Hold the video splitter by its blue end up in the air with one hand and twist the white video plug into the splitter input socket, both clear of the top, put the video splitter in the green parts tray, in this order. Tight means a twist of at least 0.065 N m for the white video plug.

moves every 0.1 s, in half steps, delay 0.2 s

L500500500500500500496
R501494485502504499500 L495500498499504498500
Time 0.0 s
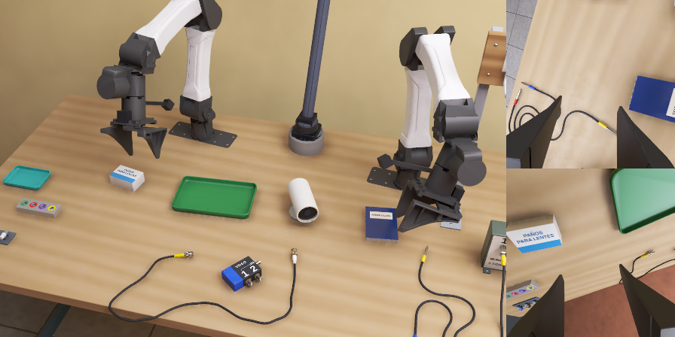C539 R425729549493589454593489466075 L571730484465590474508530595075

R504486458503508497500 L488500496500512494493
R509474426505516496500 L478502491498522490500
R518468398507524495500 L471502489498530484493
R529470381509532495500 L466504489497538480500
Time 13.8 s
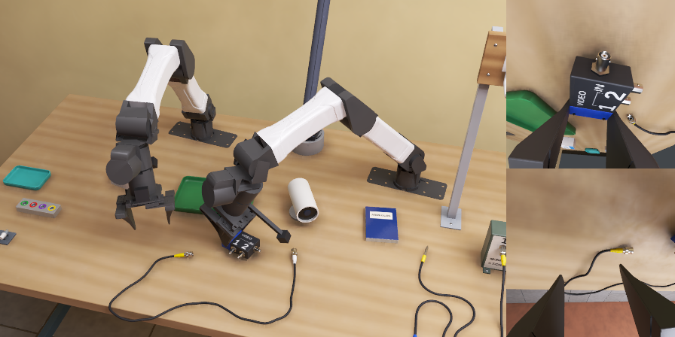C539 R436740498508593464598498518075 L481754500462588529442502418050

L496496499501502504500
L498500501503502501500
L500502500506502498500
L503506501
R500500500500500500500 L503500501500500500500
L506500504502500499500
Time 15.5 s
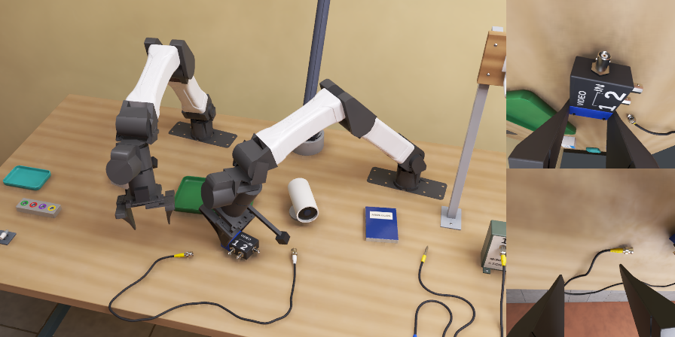C539 R436740498508593464598498518075 L481755499463588531442504419050

L499516503
L496514501
hold
hold
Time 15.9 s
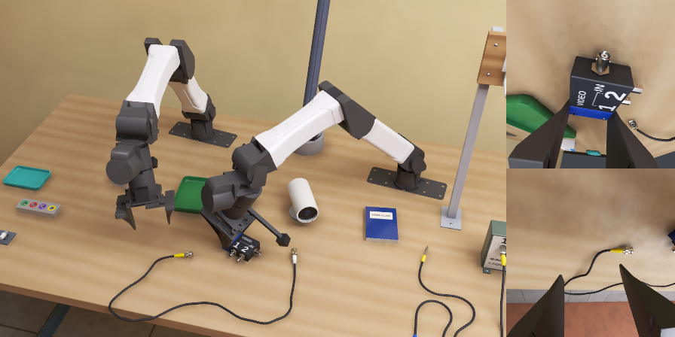C539 R436740498508593464598498518075 L482756500464588531442505419050

L504506499501500497521
L510502498502498495500
L510500498504498494500
hold
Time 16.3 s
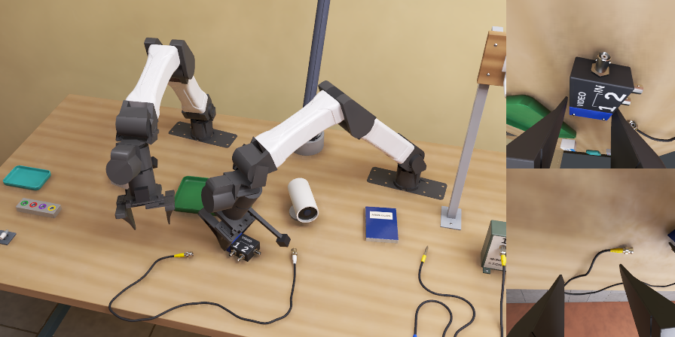C539 R436740498508593464598498518075 L482757499464588532442505419071

hold
hold
hold
L505502502
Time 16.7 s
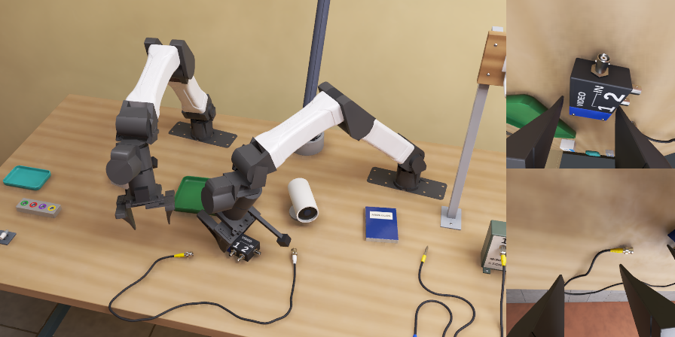C539 R436740498508593464598498518075 L482756499465588532443507418071

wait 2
L504492501
L506482498
L507468495
L511458496
R506498500500496500500 L519450493502496495500
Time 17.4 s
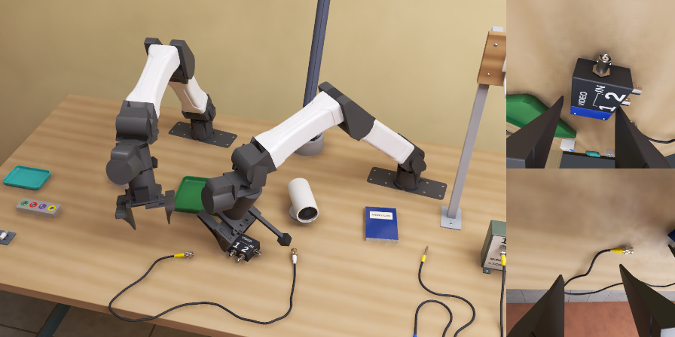C539 R436740498508593464598498518075 L482754499464588532443507418071

R515498499500492500500 L528448494504492492495
R523498500500486500500 L538452495505480485500
R532496499497482499500 L547462496505466479496
R537496502497478499500 L554472497505454473500
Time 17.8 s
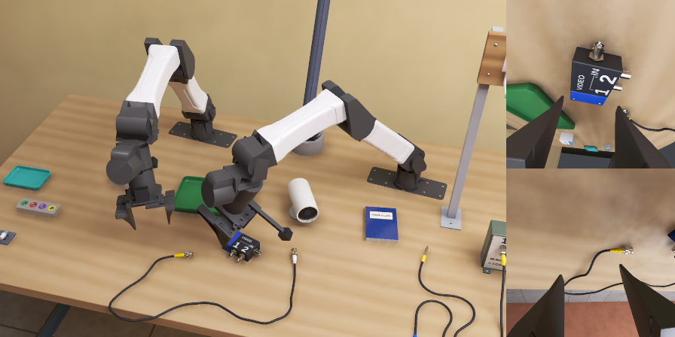C539 R437740497509593464598498519075 L483748497464588531444506417066

R541496502497476499500 L556480497506446470497
R540494500497476499500 L556486497504442471500
R542494499497476497500 L554490495504438471496
R541494502497476497500 L550490497503438473500
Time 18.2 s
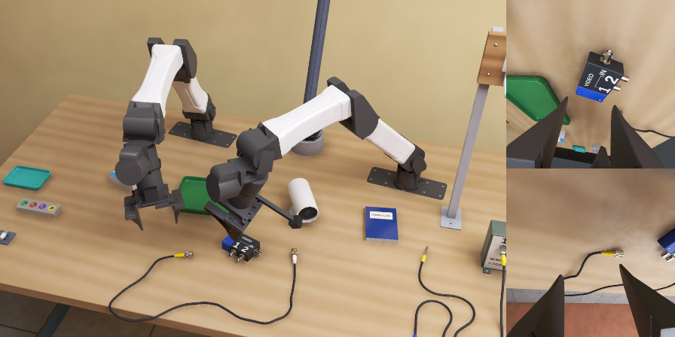C539 R442740498512593465596498528075 L489744496467590527461513409060

R540494505497476497500 L547490496501438474497
R540494505497474497500 L544490497500436477500
R539494503495474498500 L541490496500436477497
R541494502495474498500 L539490496499436479500
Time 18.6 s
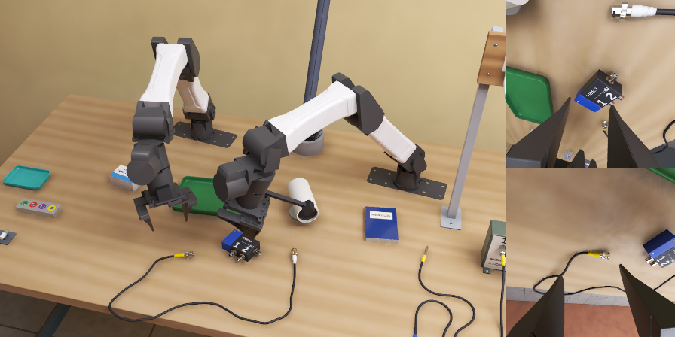C539 R448740498516593466592498539075 L497743496473594520491519402053

R541494502495474498500 L535488496497434480496
R541494502495474498500 L535488496496434482500
R540494500495476498500 L530488495496434482500
R541494502495476498500 L530490493495434485500
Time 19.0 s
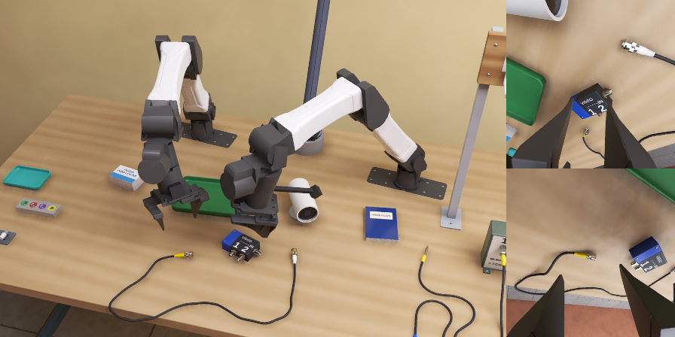C539 R454740499521592468587497549075 L503742496478597514520518404046

R543494501495476498500 L527490492495434485496
R541494502495474498500 L528490494493434486500
R541494502493474498500 L524490496491434486500
R539494503493474498500 L524492496491434488500
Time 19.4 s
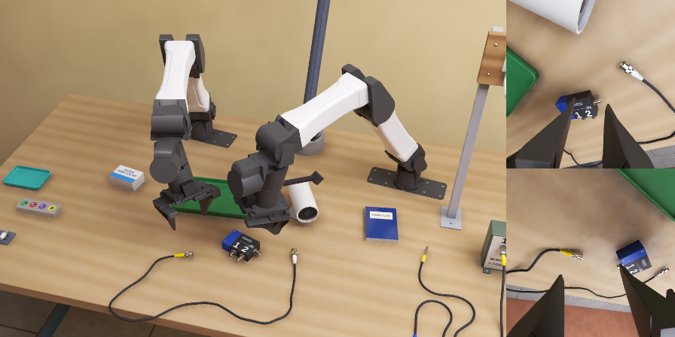C539 R460740500524592469582498558075 L507741496483598507548514413042

R540494505492476496500 L521492494491434488500
R542494504492476496500 L518494491490432491500
R542494504494476496500 L517494489488432491500
R544496503494474496500 L516494490488432491500
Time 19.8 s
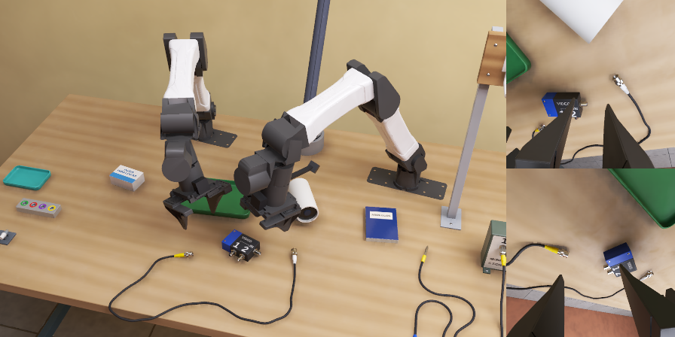C539 R465739501528591471575498566075 L511740496488599500571508430042

R544498503494474496500 L515494488487434494500
R544502505494474496500 L513496489487434494500
R544508503492476496500 L515498488485434495500
R540516500492478496500 L513500484485432495500
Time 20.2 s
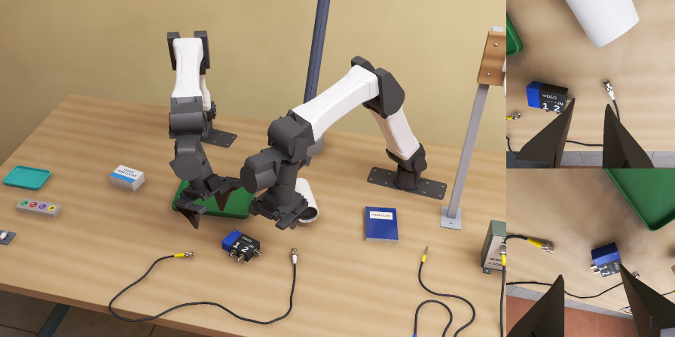C539 R470740502532591473568498573075 L514739495493600494586503449042

R534526494 L513506483484432497500
R528534488493488498500 L512522481484434497500
R521540486 L511538479483440500500
R515540484 L506554481485454501500
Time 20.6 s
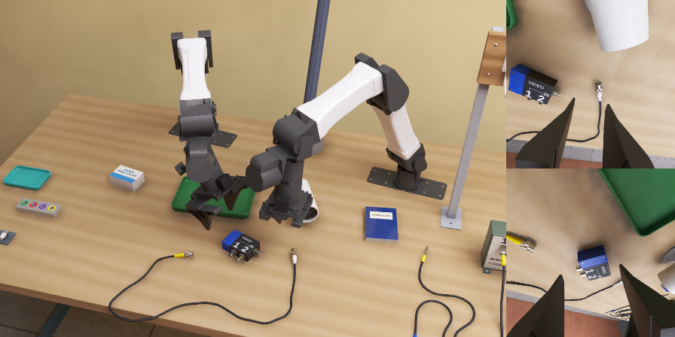C539 R476743504535591476561498579075 L516740495499599488597498475042

R512536485 L501556478
L493542481
R506512487495498498500 L489524481
hold
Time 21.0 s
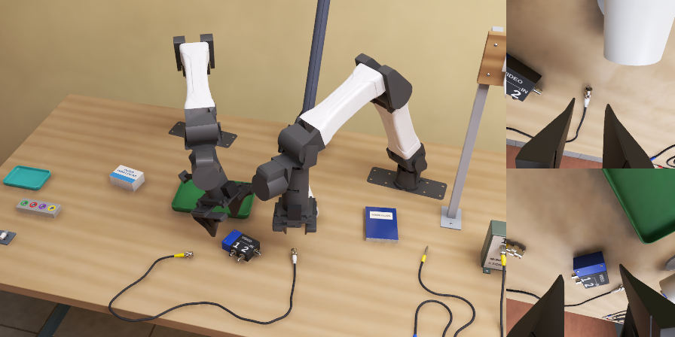C539 R478748503535590476560498580075 L519748494504599484600495496042

hold
R509510490495496498500 L491510488498498505496
R517518488495492498497 L491520486503498508493
R521528482492490496500 L491536480503498509500
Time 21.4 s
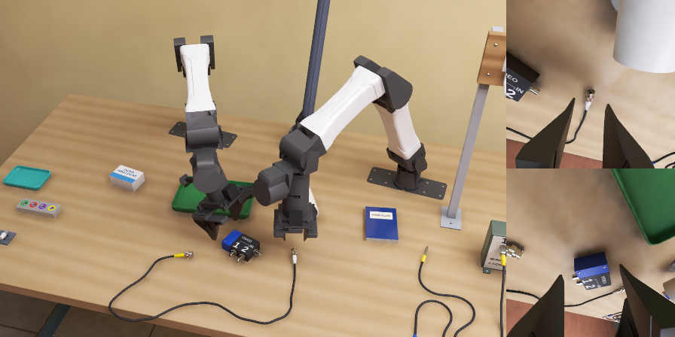C539 R478749502535590474560500580075 L518749493502598482600497498039

R526534478490490497500 L489546474504498511500
R523534477 L487546475
R518530481 L486542479501500508500
R513522483495498498500 L486530486
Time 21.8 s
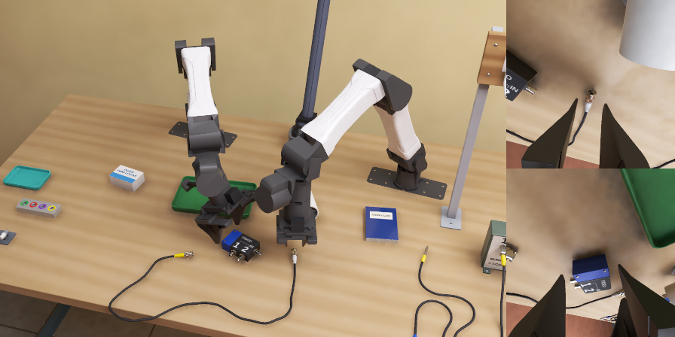C539 R480753501536590474557500582072 L518754490501599484600499500035

R508518486 L490522491
L493514492
hold
hold
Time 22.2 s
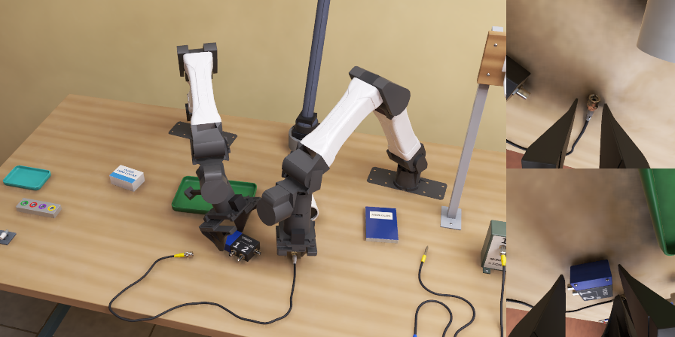C539 R482756500537589473556502583072 L517758489499599484600501501035

R505502496497500499460 L496506495499502503466
R503502497497500499460
R503502497497500499460
R503502497497500499490
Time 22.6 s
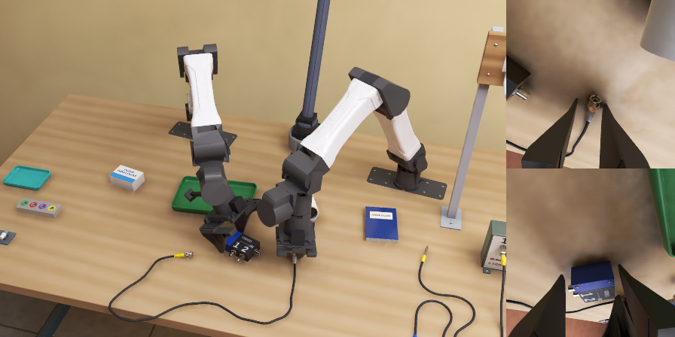C539 R482756499537589473556502583049 L518759489500599485600500500014

R503502497499500498490 L485504493
R503502497499500498490
hold
hold
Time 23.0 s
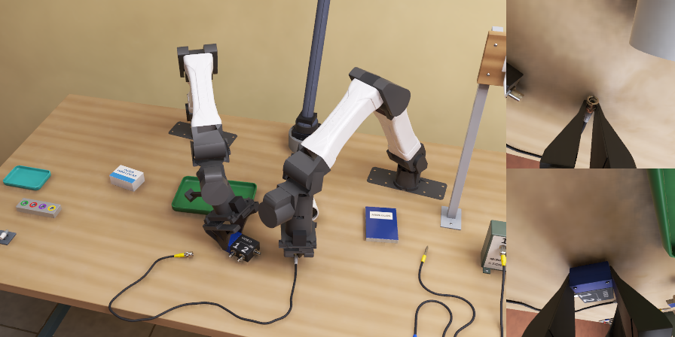C539 R482757499537589473556502583050 L518759489500599485600500500014

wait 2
R503478497 L486488492
R503454497499502498500 L484470491
R505422502504510492500 L479442490496498512500
R506400517508522486500 L476418494497496516500
R507398531515532477500 L471412498500492523500
R510410545521542471500 L463418498505490530500
